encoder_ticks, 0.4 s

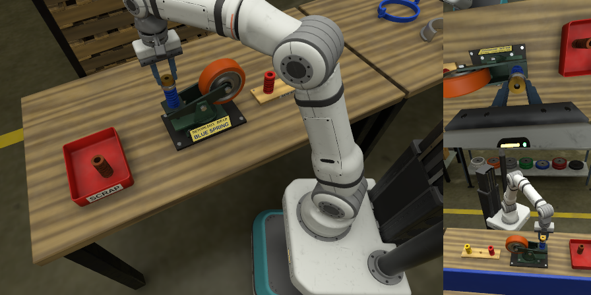R joints 31 19 75 -1 86 33, 520 -276 230, 0 -1 -100, 90 44 0, 35. Torso joints 302. Base. Camera 320 321 741, 6 -57 -82, -100 -3 -6
2397,2259,2902,2042,3027,2428,35,302,0,0,2048

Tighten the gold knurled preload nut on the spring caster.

2395,2259,2903,2043,3031,3081,26,302,0,0,2048
